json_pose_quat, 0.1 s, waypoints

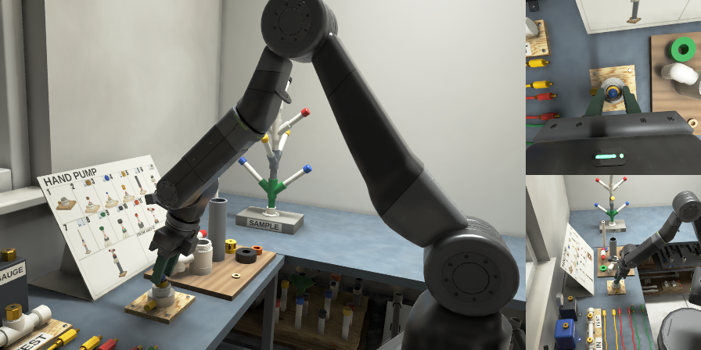R 601 197 77, 30 16 -94, 45 -89 0, 34. Base. Camera -146 614 476, 72 -67 -20, -67 -74 6
{"arm": {"position": [0.601, 0.197, 0.077], "rotation": [0.041, -0.958, -0.230, -0.165], "gripper": 0.034}, "base": [0.000, 0.000, 0.000]}

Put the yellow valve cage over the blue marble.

{"arm": {"position": [0.600, 0.192, 0.100], "rotation": [0.037, -0.960, -0.226, -0.160]}}
